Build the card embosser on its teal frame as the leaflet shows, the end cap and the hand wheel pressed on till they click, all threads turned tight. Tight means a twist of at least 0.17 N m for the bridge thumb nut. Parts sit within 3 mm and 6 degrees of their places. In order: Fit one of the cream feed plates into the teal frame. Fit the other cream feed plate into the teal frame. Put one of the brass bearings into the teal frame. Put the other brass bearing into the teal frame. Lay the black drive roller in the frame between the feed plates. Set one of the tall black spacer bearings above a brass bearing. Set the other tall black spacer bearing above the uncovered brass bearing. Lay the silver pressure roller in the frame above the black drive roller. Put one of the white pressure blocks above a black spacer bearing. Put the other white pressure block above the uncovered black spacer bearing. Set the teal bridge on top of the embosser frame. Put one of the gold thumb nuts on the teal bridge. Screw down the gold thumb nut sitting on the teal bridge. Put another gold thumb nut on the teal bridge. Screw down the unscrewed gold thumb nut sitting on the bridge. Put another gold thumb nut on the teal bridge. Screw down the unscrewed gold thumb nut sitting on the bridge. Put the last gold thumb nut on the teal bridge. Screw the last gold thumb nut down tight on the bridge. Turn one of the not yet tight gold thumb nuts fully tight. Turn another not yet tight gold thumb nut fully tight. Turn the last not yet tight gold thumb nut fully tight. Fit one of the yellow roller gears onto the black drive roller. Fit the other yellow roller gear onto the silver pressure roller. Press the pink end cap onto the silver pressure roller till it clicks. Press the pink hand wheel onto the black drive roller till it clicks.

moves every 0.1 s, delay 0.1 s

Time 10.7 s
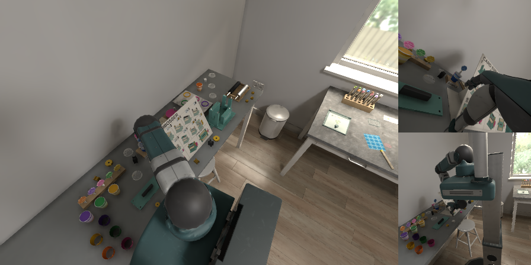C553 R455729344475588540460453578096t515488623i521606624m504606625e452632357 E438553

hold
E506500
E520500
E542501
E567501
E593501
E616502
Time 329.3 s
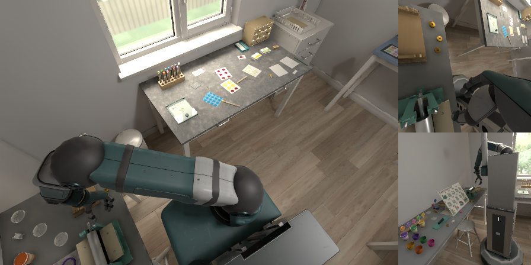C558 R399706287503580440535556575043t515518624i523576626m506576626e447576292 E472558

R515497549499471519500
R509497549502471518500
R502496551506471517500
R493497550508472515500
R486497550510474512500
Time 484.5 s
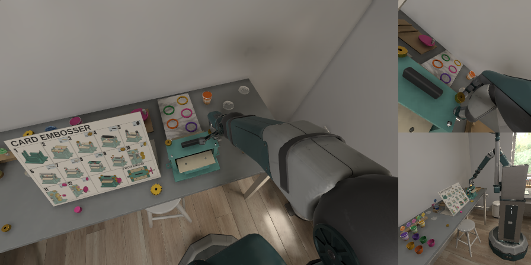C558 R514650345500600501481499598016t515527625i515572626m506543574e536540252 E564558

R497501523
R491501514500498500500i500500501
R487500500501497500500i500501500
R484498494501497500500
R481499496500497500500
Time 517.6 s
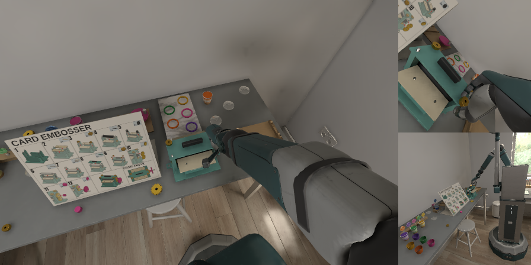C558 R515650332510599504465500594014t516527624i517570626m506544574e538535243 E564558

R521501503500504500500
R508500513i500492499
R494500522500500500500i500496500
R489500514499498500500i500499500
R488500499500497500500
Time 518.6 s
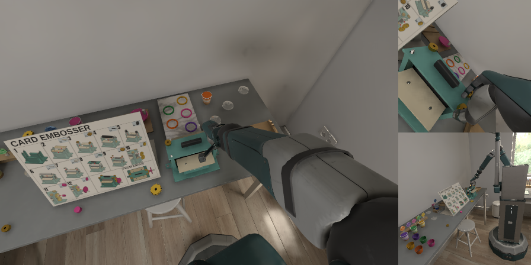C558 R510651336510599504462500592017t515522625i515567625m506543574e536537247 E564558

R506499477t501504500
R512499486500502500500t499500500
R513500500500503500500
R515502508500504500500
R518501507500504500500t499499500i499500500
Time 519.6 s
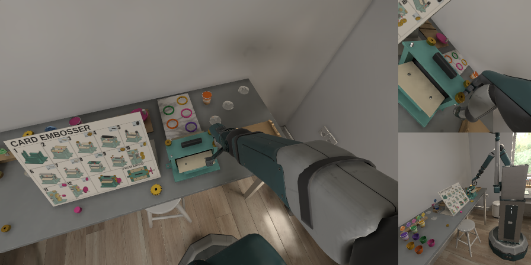C558 R517650333510599504466500594016t515526625i514572626m506543574e538535244 E564558

R509500498500502500500i501490498
R512500500500503500500i501490498
R504500513i501491498
R494500522500499500500i501496499
R488500514i500503501
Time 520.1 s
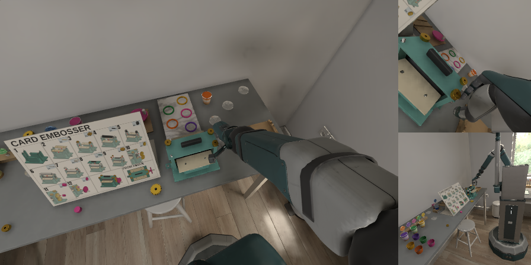C558 R519651338510599504469500595011t515526625i516562624m506543574e538537247 E564558

R487500499500497500500i500505501
R485499491500496500500i499505501
R482499493500496500500
R481500498500496500500t505503499
R484500500500497500500t506506499
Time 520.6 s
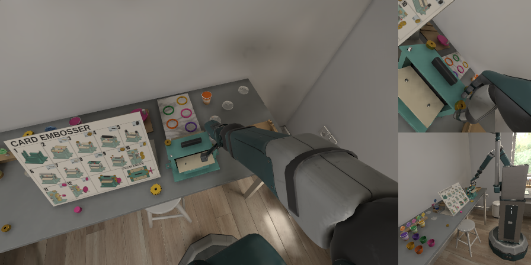C558 R512651336510599504463500593019t512521625i515567625m506544574e536537247 E564558

R495499495t504508499
R507500490500501500500
R514500493500503500500t499501500
R514499500500503500500t498498500
R509496503500502500500
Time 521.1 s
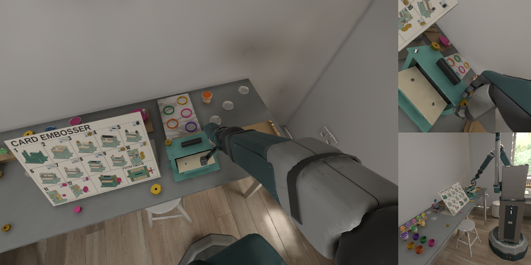C558 R513651334510599504464500593012t517528624i515567625m506544574e536536245 E564558

R504492502
R501489500
R501489499
R500492500
R500495500
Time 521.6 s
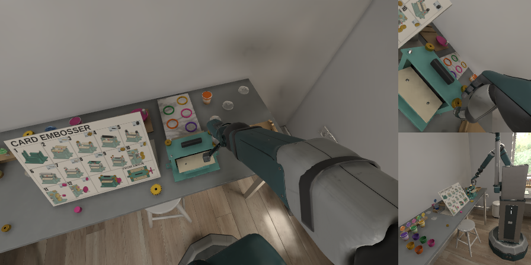C558 R515646334510599504465500594014t515526624i515567625m506544574e537535243 E564558

hold
hold
hold
R495493508500500501500t500495500i500506500
R488486516
R480479525500499502500i500504500
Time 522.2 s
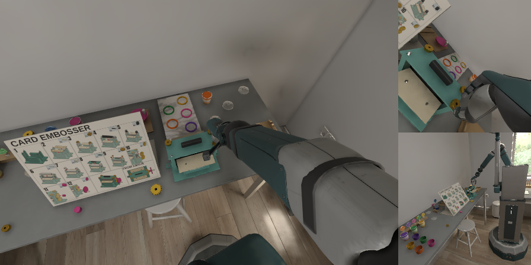C558 R514644336510599504465500594016t515525624i515568625m506544574e537535242 E564558

R475475530499499502500
R473472533499499502500
R471471533500499502500
R470471532500499502500
R469471531500500502500
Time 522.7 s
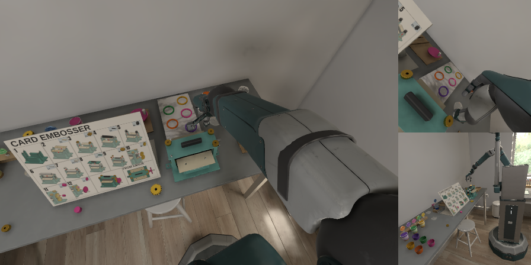C558 R501631351507600502464500593021t515521624i515572625m506544574e534538249 E564558

R468472530500500503500
R467472529500499502500
R466472528499499502500
R466472528
R467473527500500502500
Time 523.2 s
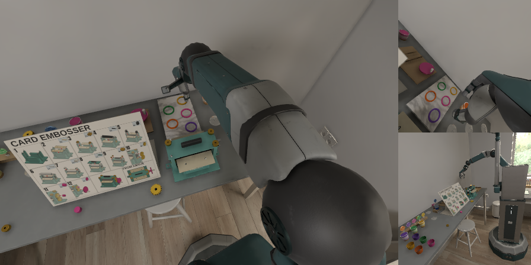C558 R483615369503600500462501593021t515521624i515572625m506544574e525550263 E564558

R469475524500500502500
R477481517501500502500
R484488510
R492493505
R498497501500500500500
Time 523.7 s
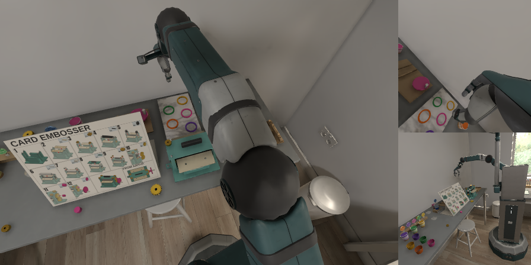C558 R471606378500600500462500592021t515521624i515572625m506544574e519561271 E564558

hold
R500500500
hold
R500500500
hold
hold
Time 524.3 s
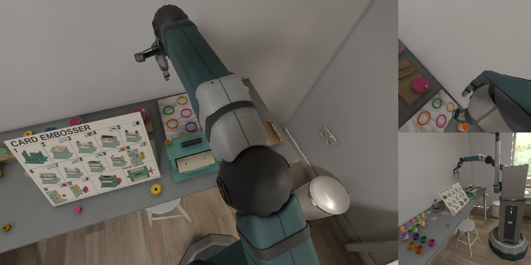C558 R470605378500600500462500592021t515521624i515572625m506544574e519563272 E564558

hold
R501499500
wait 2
R500500500
hold
B498500502
B491500508
B480500517
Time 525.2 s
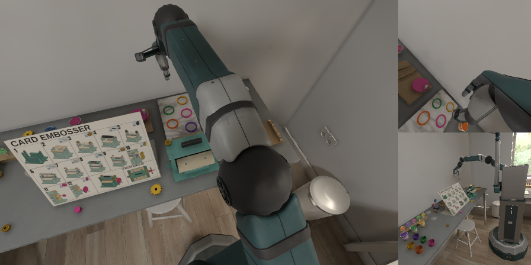C558 R470605378500600500462500592021t515521624i515572625m506544574e517563271 E564558

B468499526
R496499498 B458499534
B450498540
B443498546
R500500499 B437497551
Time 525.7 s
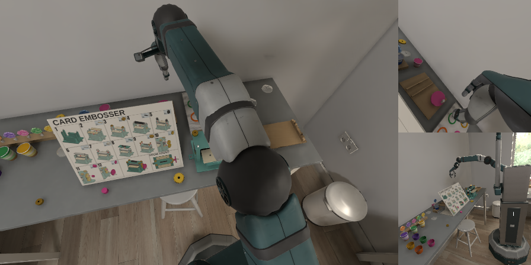C558 R470605378500600500462500592021t515521624i515572625m506544574e518563272 E564558

B434497553
B432496555
B431496555
R499499499 B433496554
B437497550
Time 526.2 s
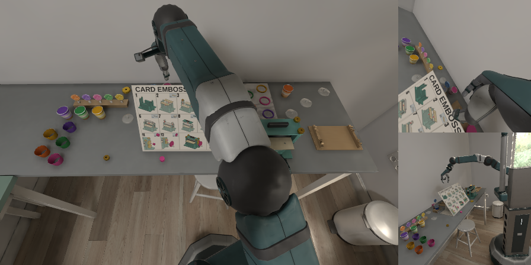C558 R470605378500600500462500592021t515521624i515572625m506544574e514563270 E564558

B443497545
B449498540
B458498533
R502500500 B467499526
B478499518
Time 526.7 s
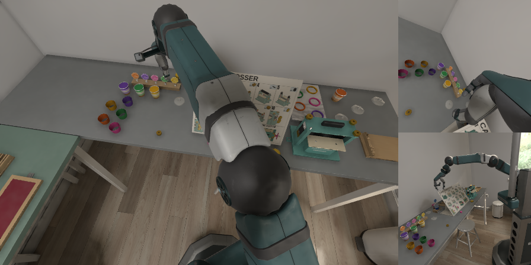C558 R470605378500600500462500592021t515521624i515572625m506544574e519563272 E564558

R504500501 B488499509
hold
hold
hold
hold
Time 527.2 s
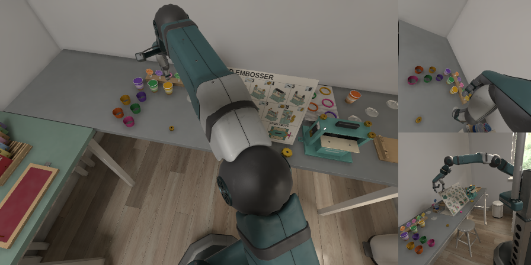C558 R470605378500600500462500592021t515521624i515572625m506544574e518563272 E564558

hold
hold
hold
R499512499
R499527498
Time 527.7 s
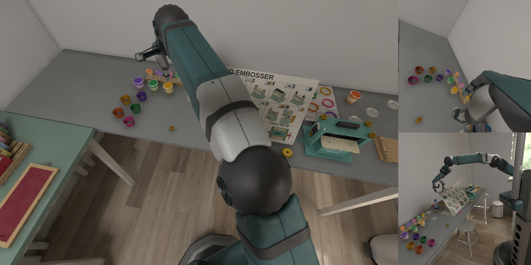C558 R470605378500600500462500592021t515521624i515572625m506544574e519563272 E564558

R498541498
R498550498500499500500
R497555498
R497555497
R497553497501499500500
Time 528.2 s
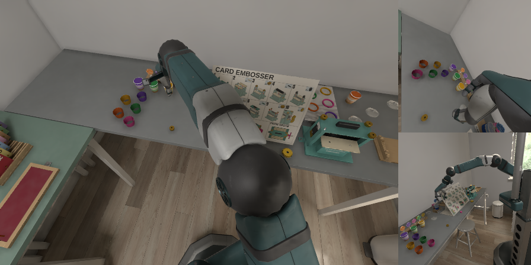C558 R469627378500600499461501592021t515521624i515572625m506544574e518563272 E564558

R498549498
R498538498
R499524499
R499510499
R500502499
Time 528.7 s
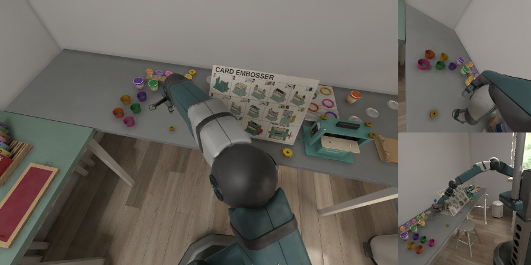C558 R468649377500600500460500592021t515521624i515572625m506544574e516568275 E564558

hold
hold
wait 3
R499511499
R499524499
R498538498
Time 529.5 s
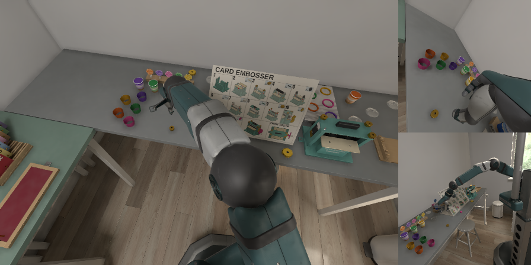C558 R468651377500600500460500592021t515521624i515572625m506544574e516569275 E564558

R497546498500499500500
R497549498
R498545498
R498533498
R499520499
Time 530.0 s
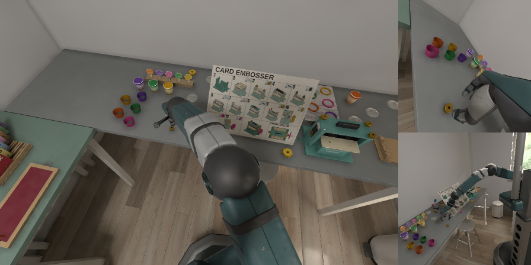C558 R467674376500600500459500591021t515521624i515572625m506544574e513579280 E564558

R500509499
hold
hold
hold
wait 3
R500508500
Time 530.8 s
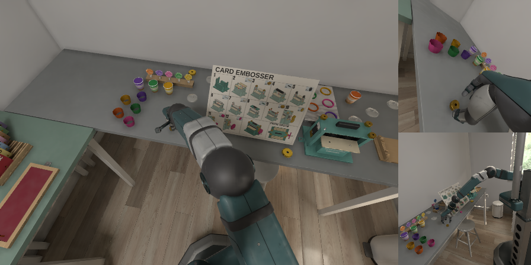C558 R466680375500600500459500591021t515521624i515572625m506544574e513582281 E564558

R500515500
R500517500
R500514500
R500508499
hold
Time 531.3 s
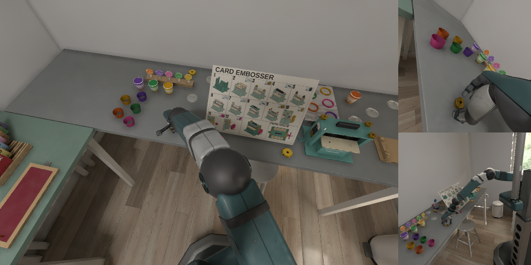C558 R466687375500600500459500591021t515521624i515572625m506544574e512587282 E564558

hold
Rt500505500i500495500
hold
Ri500495500
Rt500503500i500495500
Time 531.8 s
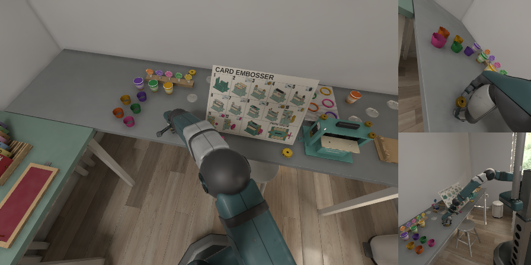C558 R466687375500600500459500591015t515525624i515568626m506543574e512587282 E564558

Rt500503500i500495500
Rt500503500i500494500
Rt500503500i500499499
Ri500496499
Rt500507498i501491497m500500498
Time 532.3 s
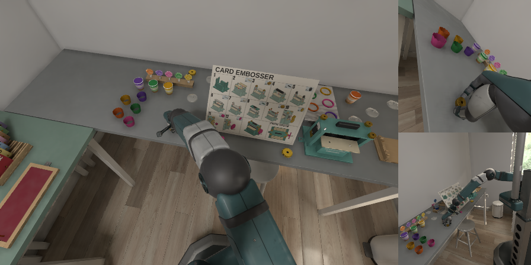C558 R466687375500600500459500591011t515528624i515564626m506544574e512587282 E564558

Rt501512496i502486496m500500497
Rm500500497
Rt501513497m500500497
Rm500500497
Rm500500497
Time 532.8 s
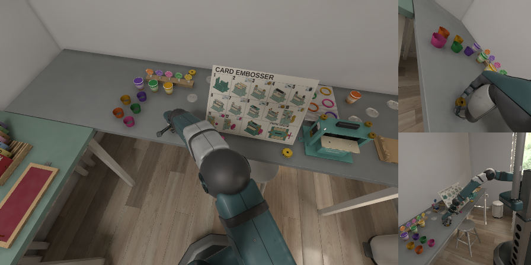C558 R466687375500600500459500591009t515528624i516562625m506544570e512587282 E564558

hold
R500497500m500500497
R500485500
R500470500m500500497
R501456500
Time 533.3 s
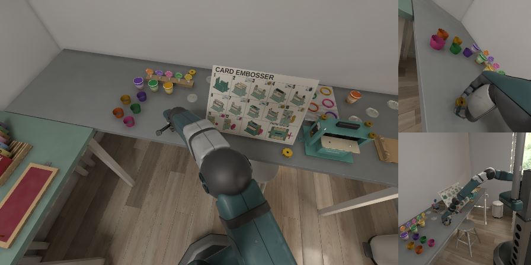C558 R466683375500600500459500591009t515528624i516562625m506544566e512585281 E564558

R504448499m500500497
R513447500500502500500
R525453499500504500500
R539466499500505500500
R549480497499507500500
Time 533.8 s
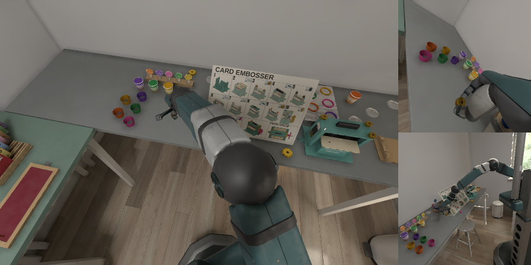C558 R474658375500600501463499593009t515528624i516562625m506544563e517569276 E564558

R554491495499508500500
R556497494500508500500
R557500492500508499500
R557500490499508500500
R556500487499509500500
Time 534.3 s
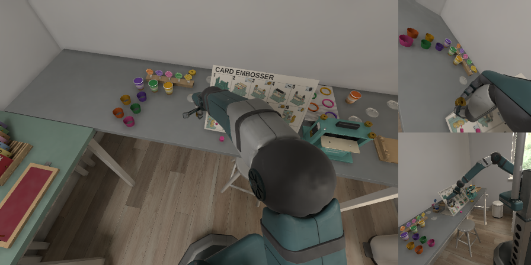C558 R502654372500600501477499597009t515528624i516562625m506544563e529557271 E564558

R556499485500509500500
R556499483500509500500
R555500481500509499500
R554500480499509499500
R554499479499509500500
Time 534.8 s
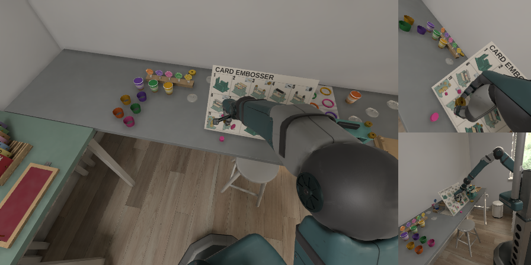C558 R533654362500600500495500600009t515528624i516562625m506544563e542548263 E564558

R554498481500510500500
R556496485500510500500
R557494491499510499500
R558492497499510500500
R558490502500511500500
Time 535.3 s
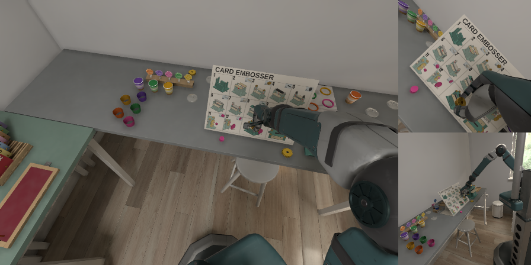C558 R558652355500600500512500599009t515528624i516562625m506544563e550544259 E564558

R557489503500510500500
R557489502500510499500
R558489501500510499500
R558489499500510500500
R557489497500510500500
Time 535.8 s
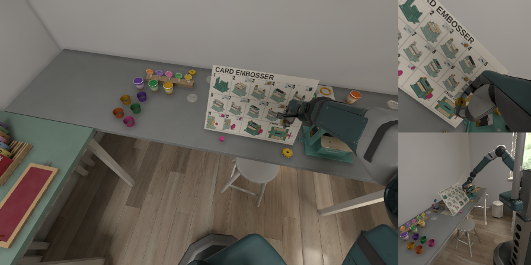C558 R588647357500600500530500595009t515528624i516562625m506544563e560545258 E564558

R557490494500509499500
R557490492500509499500
R555490490500509500500
R552490489501509500500
R541492490501507500500
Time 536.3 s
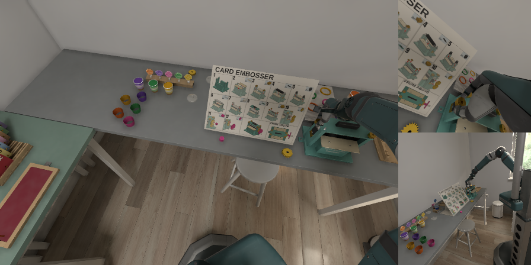C558 R616641353500600500546500589009t515528624i516562625m506544563e570547257 E564558

R527495492500504500500
R514497496500502500500
hold
hold
hold
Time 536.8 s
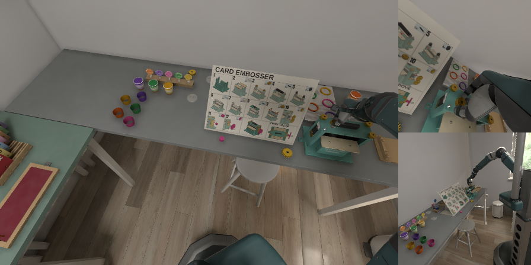C558 R626640351500600500551500586009t515528624i516562625m506544563e574548256 E564558

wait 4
R500500499
hold
R500500499
hold
hold
R498509504500499499500
R496518507499497499500
R497520506
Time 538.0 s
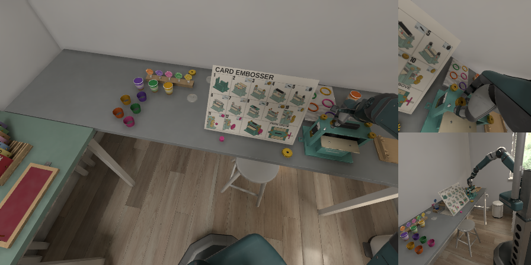C558 R626641351500600500551500586009t515528624i516562625m506544563e574549257 E564558

R499515502
R499508499
hold
R500500500
hold
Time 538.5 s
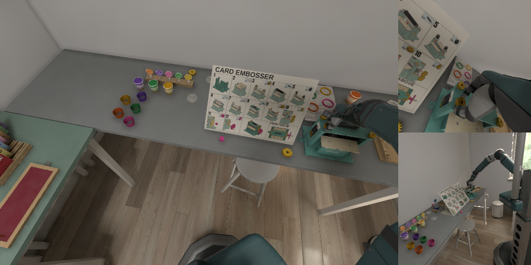C558 R625648352501600499549500587009t515528624i516562625m506544563e575551259 E564558

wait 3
R500500500
R500501500500499499500
R501503500
R500505500
R500505500
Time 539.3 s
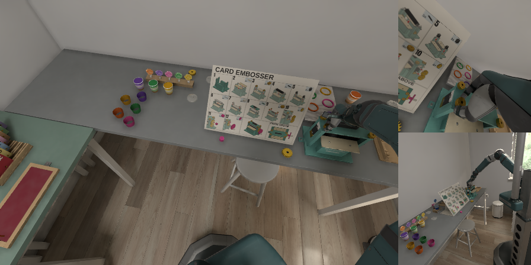C558 R626649353502600499548500588009t515528624i516562625m506544563e575552260 E564558

R500505500
hold
Rt501513496i501489497m500501500
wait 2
Rt501508498i501493498
Rt500501500i500499500
Rt500498500i500502500
Rt500497500i500502500
hold
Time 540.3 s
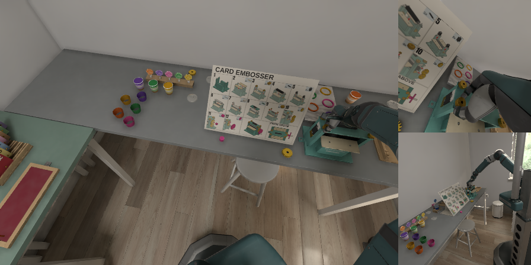C558 R625650353502600499548500588013t515526624i515564625m506545563e576552260 E564558

Rt500499500i500501500
Rt500501500i500502500m500500502
Rm500499506
Rm500499504
hold
Rm500500502
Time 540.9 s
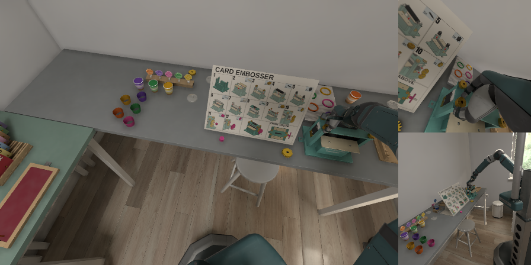C558 R625650353502600499548500588014t515526624i515567625m506544567e576552260 E564558

R500500500499498499500
R499501499498494496500m500500502
R496501500498491495500m500500502
R490500503498491495500m500500502
R485500503498492496500m500499503
R485501496499495498500m500500502
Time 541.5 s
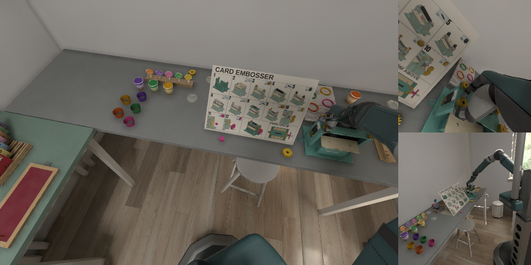C558 R624650353508600497539500592014t515526624i515567625m506543570e575552261 E564558

R490500492m500500502
R502500493500501500500m500500502
R512500496500502500500m500501502
R517501495500503500500
R519500491500504500500
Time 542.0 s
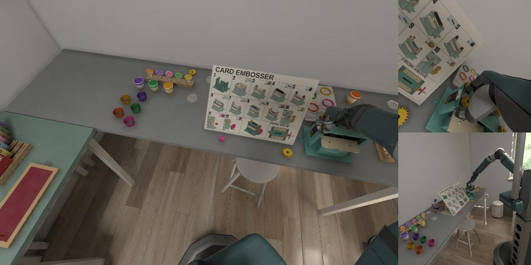C558 R622650351510599496536500593014t515526624i516568626m506543574e574550259 E564558

R519500486500504501500
R516500491500503500500i500493499
R513500509500501500500i500494499
R508500521i500498499
R498501516500498500500i500501500
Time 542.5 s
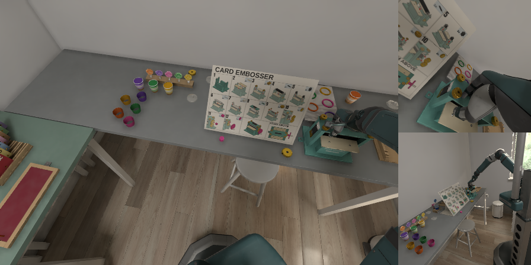C558 R630650350510599496540499592014t515526624i515566625m507544574e577552260 E564558

R488500507500497500500
R483499504500497500500
R483499508500497500500
R485500512500497500500t505504500
R486500507t505507500
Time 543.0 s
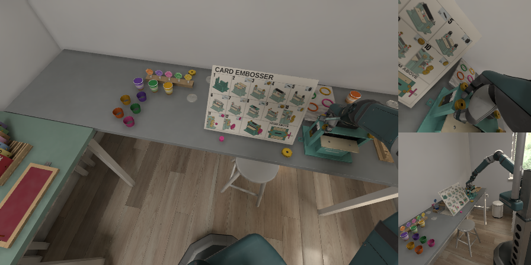C558 R625651355510599496536500593019t512521625i515567625m507544574e575554262 E564558

R487500490t504508499
R491500479t501503500
R502499484500502500500t499500500
R512500493500502500500t498499500
R517501495500503500500
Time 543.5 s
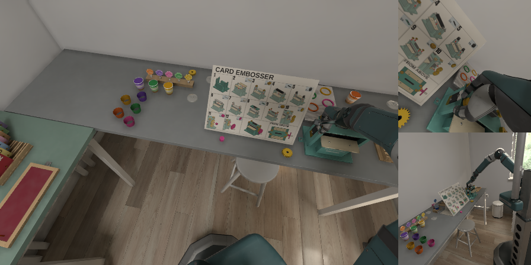C558 R621650351510599497535500594013t517527624i515567625m507544574e573550260 E564558

R519500490500504500500
R518500486500504500500
R515501492i499493499
R513500510i500493499
R509500521i500498500
